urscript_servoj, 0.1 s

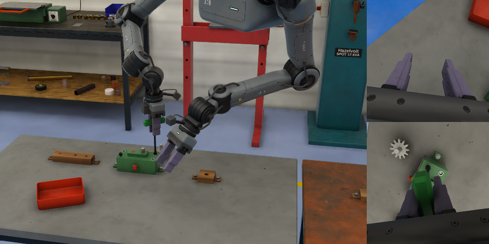R joints 27 50 -78 116 -65 -50 148, 225 -208 159, 0 0 -100, 17 99 0, 22. L joints -31 -8 -25 107 25 -38 158, 354 57 179, 62 -12 -78, -18 -98 0, 52. Torso joints 748. Base. Camera 1126 1268 971, -52 -75 -41, -82 57 0
servoj([0.4715, 0.8790, -1.3594, 2.0162, -1.1323, -0.8659, 2.5913]) # right
rq_move(196) # right
servoj([-0.5337, -0.1457, -0.4293, 1.8742, 0.4285, -0.6555, 2.7594]) # left
rq_move(114) # left
set_torso([0.748])
set_base([0.000, 0.000, 0.0000])

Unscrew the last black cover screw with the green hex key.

servoj([0.4708, 0.8771, -1.3609, 2.0120, -1.1287, -0.8675, 2.5857]) # right
rq_move(254) # right
set_base([0.000, 0.000, 0.0002])
